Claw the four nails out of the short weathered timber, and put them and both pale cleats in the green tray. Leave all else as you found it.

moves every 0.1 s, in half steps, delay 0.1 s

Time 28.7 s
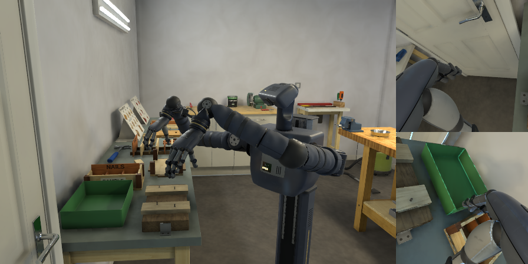C513 R451599599500600500426500432096t515488623i521606624m504606625r487607622l472604602e492607667 L485588485500600500574500568096t515512623i521394624m504394625r487393622l472396602e572572474

hold
R500498500 L500498500
R500490500e500490500 L500490500e500492500
R500480500e500482500 L500480500e500482500
R502472500e500474500 L502474500e500472498
R502466500e500468500 L502466500e500466498
R500458500e500460500 L500458498e500458500
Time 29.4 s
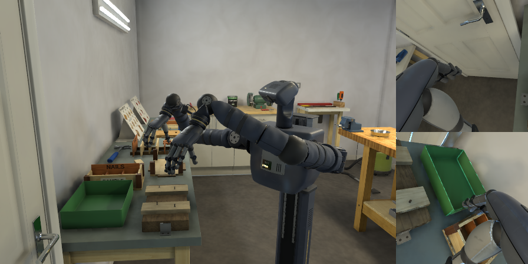C513 R451595599500600500426500432096t515488623i521606624m504606625r487607622l472604602e492603667 L485584485500600500574500568096t515512623i521394624m504394625r487393622l472396602e572568474

R500452500e500450502 L500452500e500454502
R500448498e501444504 L500446500e499452504
R502450500e500448502 L502450500e500454502
R502456500e500456500 L502456500e500458500
R500458500e500460500 L500460500e500458500
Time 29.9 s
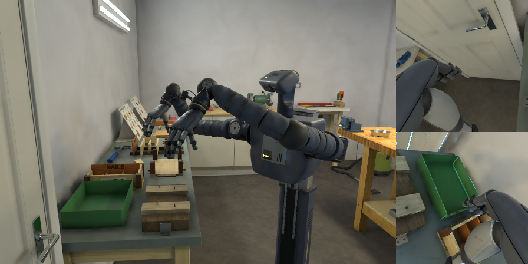C513 R451582599500600500426500432096t515488623i521606624m504606625r487607622l472604602e492589667 L485571485500600500574500568096t515512623i521394624m504394625r487393622l472396602e572556475

R500458500e500460500 L500460500e500458500
R500458500e500458500 L500458500e500458500
R500456498e500456500 L500456500e500458500
R502456498e500456500 L502456500e500456500
R502460500e500460500 L502458500e500458500
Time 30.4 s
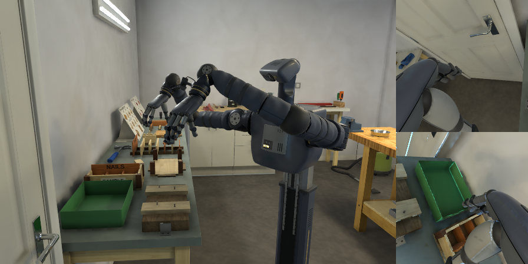C513 R451570599500600500426500432096t515488623i521606624m504606625r487607622l472604602e492577667 L485559485500600500574500568096t515512623i521394624m504394625r487393622l472396602e572544475

R500462500e500464500 L500462500e500462500
R500462500e498464498 L500464500e500462500
R500464500e500464500 L500464500e500464498
R500458500e500458500 L500456498e500458500
R500458500e500460500 L502458500e500458500
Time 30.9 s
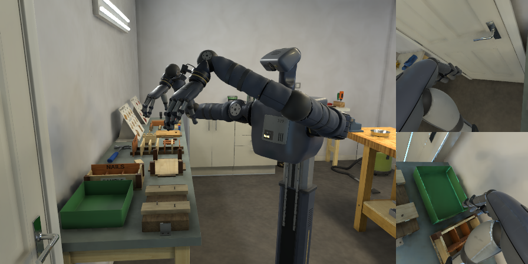C513 R451559599500600500426500432096t515488623i521606624m504606625r487607622l472604602e492566667 L485548485500600500574500568096t515512623i521394624m504394625r487393622l472396602e572533474

R502460500e500460500 L502460500e500460500
R502460500e500460500 L500460500e500462500
R500460500e500460500 L500460500e500460500
R500460500e500460500 L500460500e500460500
R500460500e500460500 L500460498e500460500
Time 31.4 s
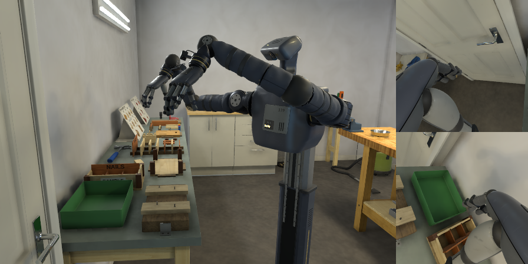C513 R451548599500600500426500432096t515488623i521606624m504606625r487607622l472604602e492555667 L485537485500600500574500568096t515512623i521394624m504394625r487393622l472396602e572521475

R500458500e500460500 L502460500e500460500
R502460498e500462500 L502462500e500462500
R502464498e500464500 L500462500e500464500
R500468500e500470498 L500466500e500464498
R500472500e499478496 L500472500e501466494
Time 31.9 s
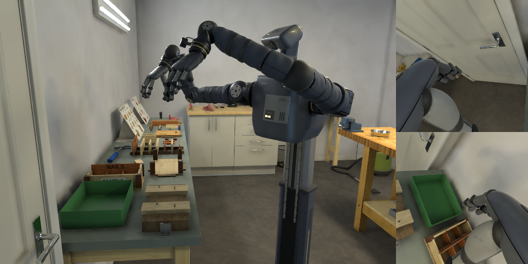C513 R451537599500600500426500432096t515488623i521606624m504606625r487607622l472604602e492544667 L485526485500600500574500568096t515512623i521394624m504394625r487393622l472396602e572511475

R500480500e499484496 L500482498e501476496
R500490500 L500490498
hold
hold
hold
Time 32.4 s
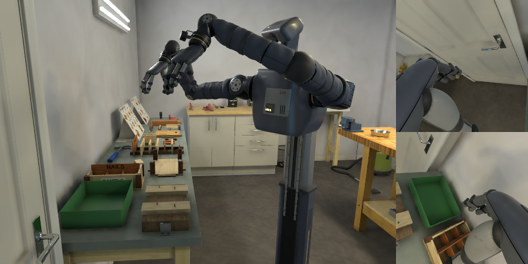C513 R451533599500600500426500432096t515488623i521606624m504606625r487607622l472604602e492540667 L485522485500600500574500568096t515512623i521394624m504394625r487393622l472396602e572506474

hold
R498510510494514497500
R495520519491530494500
R494526523489534494500e509544495 L500500500
R494524523491534494500e513534504
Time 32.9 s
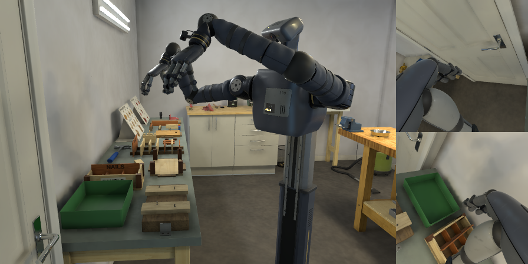C513 R451535601502600495417499444096t515488623i521606624m504606625r487607622l472604602e492546665 L485522485500600500574500568096t515512623i521394624m504394625r487393622l472396602e572506474

R496526524491534492500e517528509
R496524522489534494500e520522512
R496524522491534494500e522520514
R496524522491534494500e520520512
R494524523489534494500e520518512
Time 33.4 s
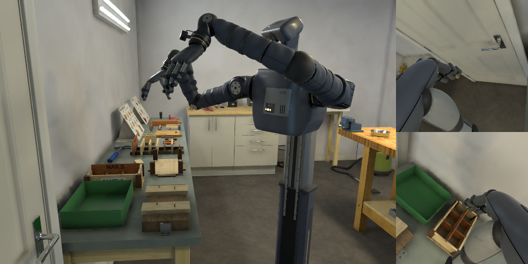C513 R449543607505599484404500474096t515488623i521606624m504606625r487607622l472604602e497554668 L485522485500600500574500568096t515512623i521394624m504394625r487393622l472396602e572505474

R494524523489534492500e522516514
R496526524491534492500e522512514
R496526522491534494500e524508516
R496524522489534494500e524510514
R496524522489534494500e521514510
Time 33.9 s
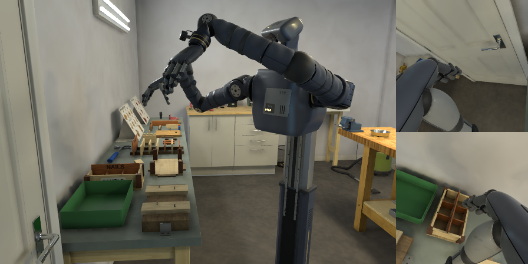C513 R448550613503596472400505506096t515488623i521606624m504606625r487607622l472604602e503559671 L485522485500600500574500568096t515512623i521394624m504394625r487393622l472396602e572506474

R496526524491534494500e522508512
R496526524491534492500e522506514
R498524522489534492500e519508509
R496524522489534494500e522504514
R496526522491534494500e520504512
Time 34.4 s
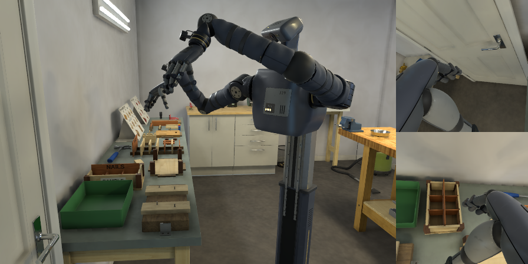C513 R446557619498592461408514537096t515488623i521606624m504606625r487607622l472604602e509562675 L485522485500600500574500568096t515512623i521394624m504394625r487393622l472396602e572505474

R498526522491534494500e517508507
R498524522489534494500e520502512
R497524520491530494500e516494511
R498514512495518495500
R499504504
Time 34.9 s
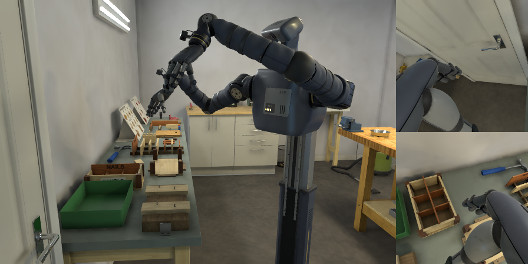C513 R445564625491589455424523561096t515488623i521606624m504606625r487607622l472604602e515563678 L485522485500600500574500568096t515512623i521394624m504394625r487393622l472396602e572505474

hold
hold
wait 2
B500500502
B500500507
B501500516
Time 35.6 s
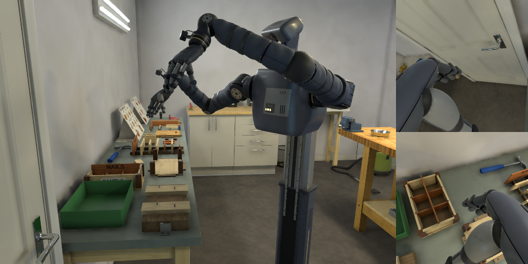C513 R445564625491588454425524561096t515488623i521606624m504606625r487607622l472604602e515563678 L485522485500600500573500568096t515512623i521394624m504394625r487393622l472396602e572505474

B501500525
B501500533
R501498494 L503500494 B502500540
B502500546
B502500553
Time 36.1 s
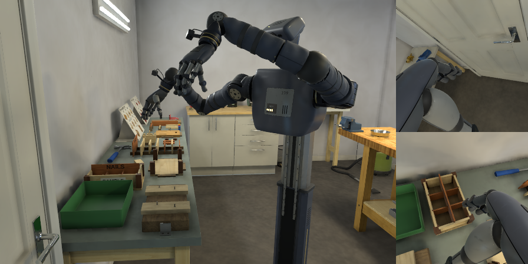C513 R441564608496588453419524553096t515488623i521606624m504606625r487607622l472604602e505563668 L495522472500600500566500575096t515512623i521394624m504394625r487393622l472396602e583505471

L502500498 B502500559
R502500498 B503500565
B503500569
B503500573
B503500577
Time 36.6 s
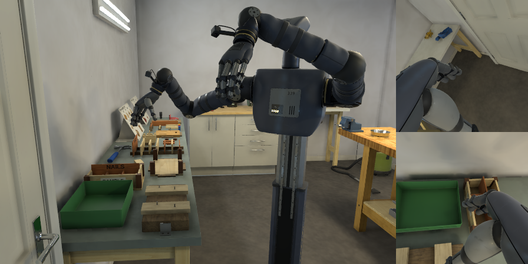C513 R439564568506588454409524533096t515488623i521606624m504606625r487607622l472604602e487562641 L523522449500600500547500588096t515512623i521394624m504394625r487393622l472396602e609505468

L504500501 B503500579
R502498500 B503500581
B504500582
B504500582
B503500580
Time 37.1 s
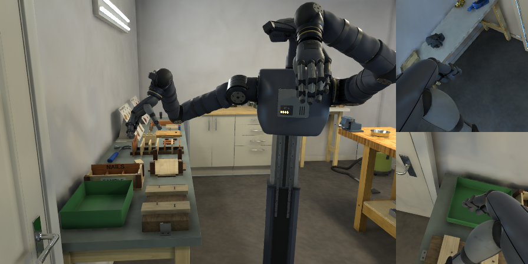C513 R450564517520588458403524504096t515488623i521606624m504606625r487607622l472604602e473562602 L566522429500600500518500598096t515512623i521394624m504394625r487393622l472396602e642506473

R500500500 B503500579
B503500576
B503500573
L500498502 B503500568
B503500563
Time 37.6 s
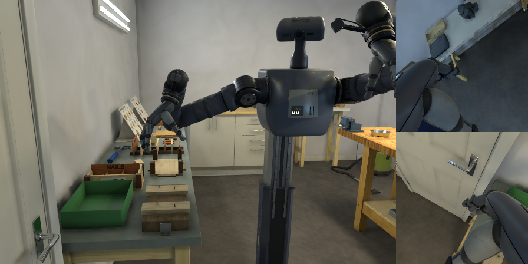C513 R474564473532588466406524475096t515488623i521606624m504606625r487607622l472604602e472562561 L611522424500600500488500599096t515512623i521394624m504394625r487393622l472396602e671506488

B503500558
L498500502 B502500552
B502500545
R497500504 B502500537
R497500504 L498498502 B501500530
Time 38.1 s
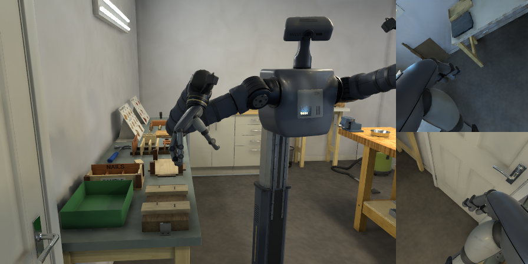C513 R500564447538589473414524456096t515488623i521606624m504606625r487607622l472604602e479562533 L644522428500600500467500595096t515512623i521394624m504394625r487393622l472396602e689506504

R498500502 B501500522
B501500514
R496500501 L496500499
B498500500
B493500498
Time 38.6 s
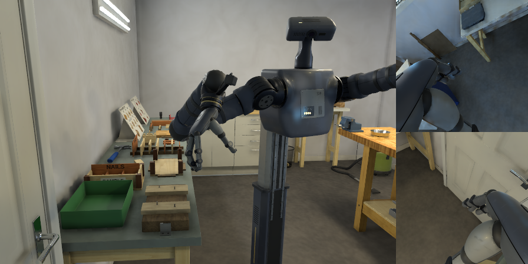C513 R510564440540589476417524449096t515488623i521606624m504606625r487607622l472604602e482563523 L655522431500600500460500592096t515512623i521394624m504394625r487393622l472396602e694506510

B487500497
B482500496
B477500495
B472500494
R499498504 B467500492
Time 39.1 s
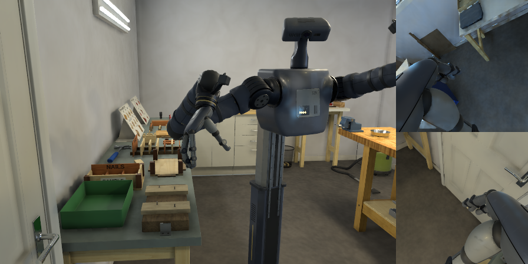C513 R505564447540589476417524450096t515488623i521606624m504606625r487607622l472604602e479563532 L651522437500600500461500592096t515512623i521394624m504394625r487393622l472396602e690506516

B463500492
B458500492
B454501491
B450501490
B446501491
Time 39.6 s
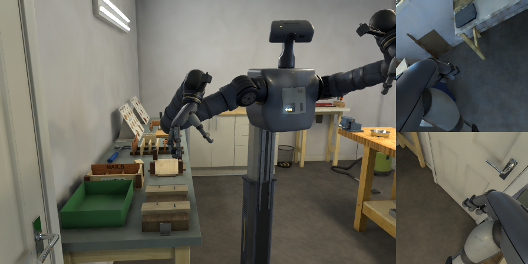C513 R493564470539589475415524453096t515488623i521606624m504606625r487607622l472604602e469563555 L638522456500600500464500593096t515512623i521394624m504394625r487393622l472396602e680506533

B442500491
B439501490
B436501488
B434501489
B432501490
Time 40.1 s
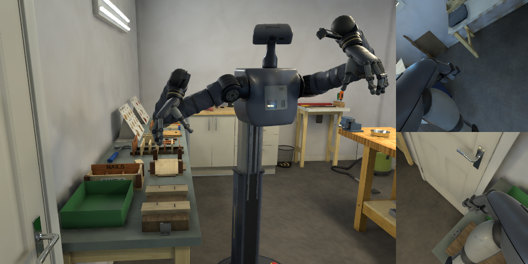C513 R477564505538589473413524456096t515488623i521606624m504606625r487607622l472604602e456563591 L621522485500600500468500595096t515512623i521394624m504394625r487393622l472396602e666506560

B430501488
B429501488
B428501488
B427501488
B427501488
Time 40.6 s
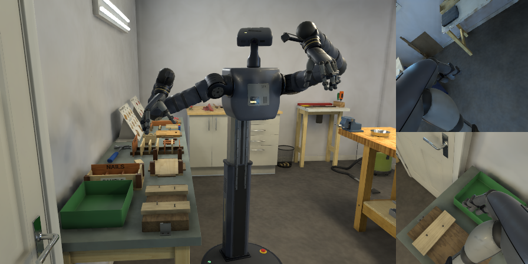C513 R459564548537588471411524460096t515488623i521606624m504606625r487607622l472604602e443563634 L602522520500600500472500596096t515512623i521394624m504394625r487393622l472396602e651506594

B428501487
B428501487
B429501488
B430501489
B432501489
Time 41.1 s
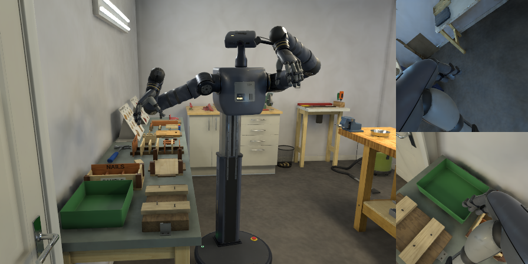C513 R443564592535588469410524465096t515488623i521606624m504606625r487607622l472604602e431563679 L584522558500600500477500597096t515512623i521394624m504394625r487393622l472396602e637506629

B434501489
B437501489
B439501490
B442500491
B446500491
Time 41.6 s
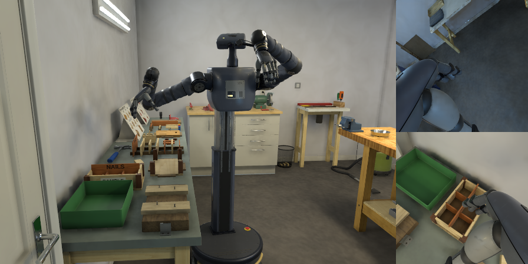C513 R430564633534588468408524469096t515488623i521606624m504606625r487607622l472604602e423563720 L570521593500600500482500598096t515512623i521394624m504394625r487393622l472396602e626506661

B450500490
B454500490
B458500492
B463500493
B468500494
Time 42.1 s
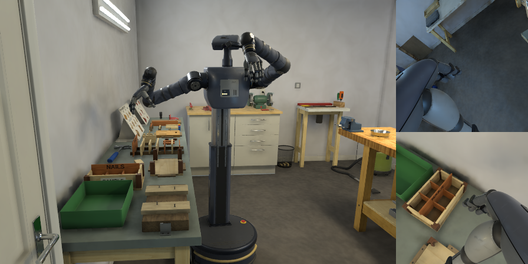C513 R422563664533588467407524472096t515488623i521606624m504606625r487607622l472604602e417563751 L561521619500600500485500599096t515512623i521394624m504394625r487393622l472396602e618506685

B473500495
B477500495
B482500496
B488500498
B493500499
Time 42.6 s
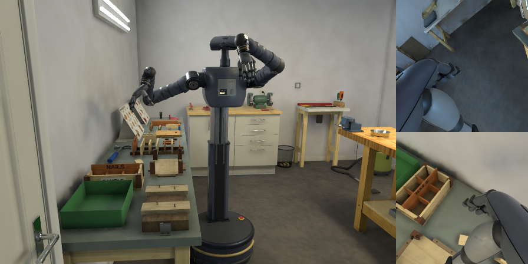C513 R418563680532588466407524474096t515488623i521606624m504606625r487607622l472604602e415563768 L556521633500600500487500599096t515512623i521394624m504394625r487393622l472396602e615506698

hold
hold
hold
hold
hold
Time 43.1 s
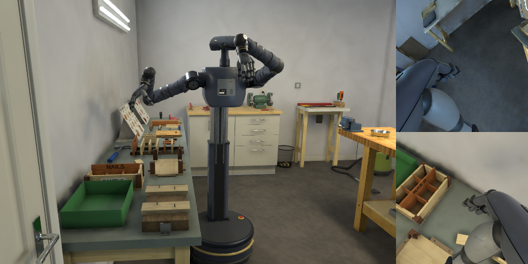C513 R418564682532588466407524474096t515488623i521606624m504606625r487607622l472604602e415563770 L555522634500600500487500599096t515512623i521394624m504394625r487393622l472396602e614506700

R471526513505502505500t500502501i500498501m500498500r500498500l500498501
R444554521511506508500t500510501i500490501m500489500r500489500l500492504
R435564523512508510500t500511501i500489501m500488500r500488500l500492504
R435564523512508510500t500513500i500488500m500488500r500489500
R435564525512508510500t500511500i500489500m500489500r500489500l501494503e509506532
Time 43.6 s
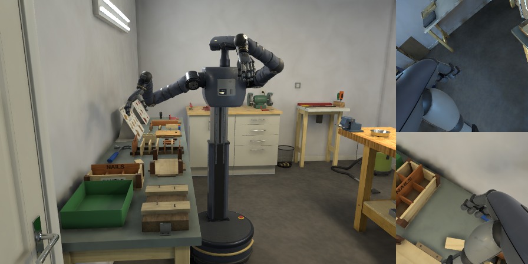C513 R408573686526592471405521478084t515497624i521596626m504597625r488597622l472598606e417566774 L555522634500600500487500599096t515512623i521394624m504394625r487393622l472396602e614506699

R435562525512506510500t500509501i500496500m500497500r500494500l501493503e506500527
R437562524512506510500t500504500i500498500m500498500r500498500l500493502e505498521
R437566522512508510500t500508500i500497500m500498500r500498500l500496501
R439568522512508510500t501518498i500491500m500494500
R441568523512506510500t500502500i500499500m500499500
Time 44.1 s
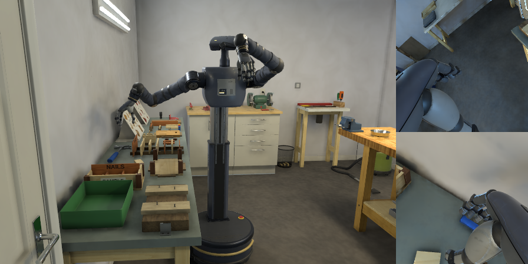C513 R389591693517597481402514487063t515510625i521587626m504588625r488588622l472588609e418567781 L555521634500600500487500599096t515512623i521394624m504394625r487393622l472396602e614505699

R442570521510506510500t500493500m500499500
R444572521510506510500
R446574519510506510500e498498498
R448574518509506510500e497498493
R450576518509506510500t500499500e498504488
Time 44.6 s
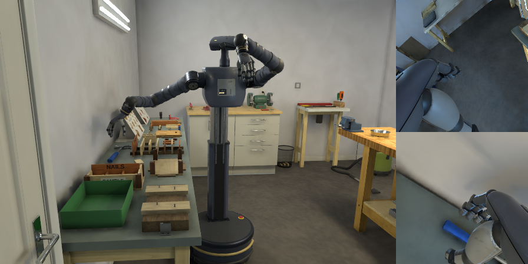C513 R373611699508599492400507494061t515509624i521585626m504585625r488586622l472588609e419567782 L555522634500600500487500599096t515512623i521394624m504394625r487393622l472396602e614506699

R455576517509506508500e499506482
R461570514507506507500
R468558511505504507500
R483534505503502505500
R496510501
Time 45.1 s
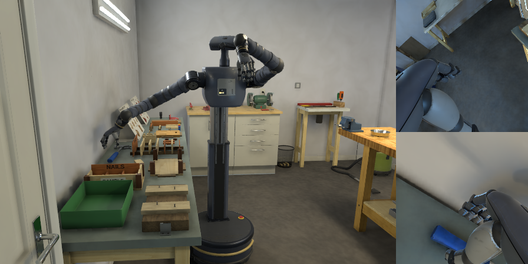C513 R361631704501600499400501499062t515509624i521586626m504585625r488586622l472588609e419569777 L555522634500600500487500599096t515512623i521394624m504394625r487393622l472396602e614505699

hold
hold
R500498500
R500504500t500502500i500497500m500498500r500497500l500497500
R498534500t500506500
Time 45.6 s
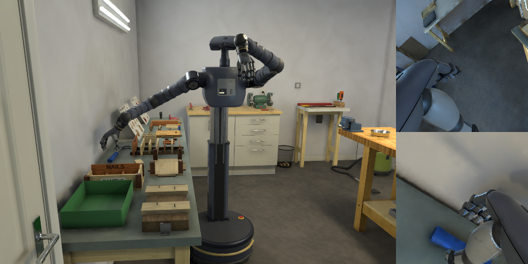C513 R360633704500600500400500499062t515509624i521586626m504585625r488586622l472588609e419570777 L555522634500600500487500599096t515512623i521394624m504394625r487393622l472396602e614505699

R498564500t500502500i500498500m500498500r500498500
R498568500t500507500i500497500m500497500
R498558500t500498500i500500499m500499500e507518483
R500546502t500498500i500501500
R500532502i500501500m500501500
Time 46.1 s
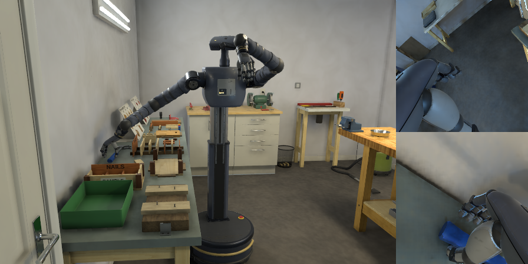C513 R359647704500600500400500499052t515514624i521582625m504582625r488584622l472585609e421575773 L555522634500600500487500599096t515512623i521394624m504394625r487393622l472396602e614506699

R500518502
R500504500500498500500
hold
Rt500504500i500496500m500496500r500496500l500496500
Rt500505500i500495500m500495500r500495500l500495500
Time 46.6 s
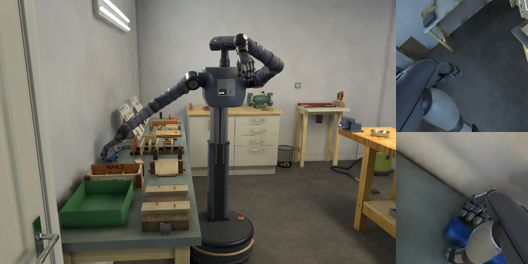C513 R359651704500600500400500498056t515511624i521583625m504583625r488584622l472585609e422576771 L555522634500600500487500599096t515512623i521394624m504394625r487393622l472396602e614506700

Rt500505500i500495500m500495500r500495500l500495500
Rt500504500i500495500m500495500r500495500l500495500
Rt500504500i500495500m500495500r500495500l500495500
Rt500504500i500495500m500495500r500495500l500495500
Rt500504500i500495500m500495500r500495500l500495500
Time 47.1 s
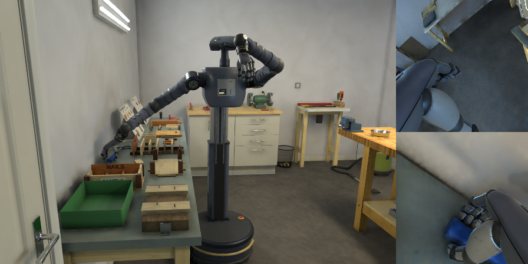C513 R359651704500600500400500498042t515518624i521575625m504575625r488576622l472577609e422576771 L555522634500600500487500599096t515512623i521394624m504394625r487393622l472396602e614506700

Rt500504500i500495500m500495500r500495500l500495500
Rt500504500i500495500m500495500r500495500l500495500
Rt500505500i500495500m500495500r500495500l500495500
Rt499500500i500499500m500495500r500495500l500495500
Rt500501500i500499500m500499500r500494500l500495500
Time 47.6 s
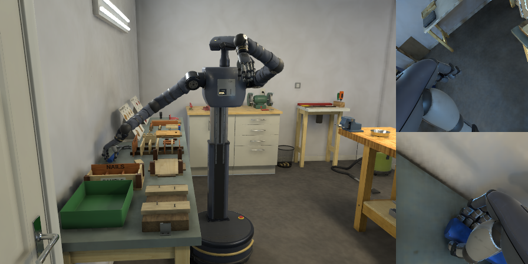C513 R359651704500600500400500498030t515522625i521568626m504567626r488568622l472569609e422576771 L555522634500600500487500599096t515512623i521394624m504394625r487393622l472396602e614506700

Rt501514497i500493498m500497498
Rt502527492i500487496m500495497r500497499
R502500500t503535488i499483495m500492497r500495498
hold
Rm500491497l500499500
Ri500482494
hold
R500496502498502500500
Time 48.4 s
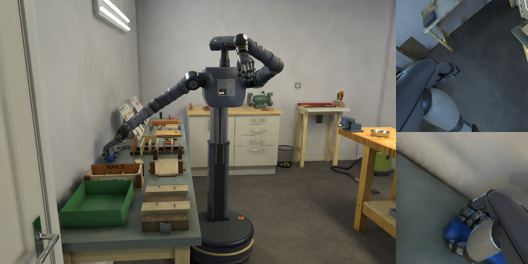C513 R359651704500600500400500498026t515524624i521567625m504566625r487565622l472563609e422576771 L555522634500600500487500599096t515512623i521394624m504394625r487393622l472396602e614506700

R499472504490502500500
R500444510480500499500
R501424516472500499500
R500414522468500499500
R501412531466500498500e521486581
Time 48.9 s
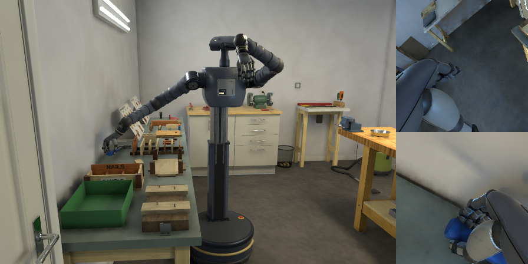C513 R359638706500599483400500498026t515524624i521567625m504566625r487565622l472563609e423574782 L555522634500600500487500599096t515512623i521394624m504394625r487393622l472396602e614506700

R500410536464502500500e527488580
R499412542464502500500t503529489i499485496m501491498r501494498l501495499e543506572
R498414546464500500500t501510497i499493499l502492498e554524562
R499418555464500500500i499491498m500496500r500499500e561536549
R500422559464500498500t502510496i500489496m500496499l501495499e559530545
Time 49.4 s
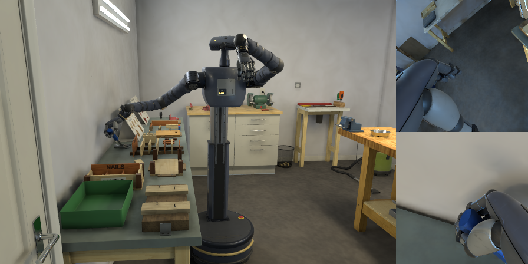C513 R359614716501587451400500498000t516546619i520555623m505555622r488559620l473561609e432574802 L555522634500600500487500599096t515512623i521394624m504394625r487393622l472396602e614505699

R501428563464500498500t502513495i500488496m500496499e557528536
R500434569464500500500r500499500e553518535
R500438573464500500500m500497500l500496499e548506539
R499442577466500498500t502515494i499488495e543500536
R498448581464500498500m500497499r500499500l500496499
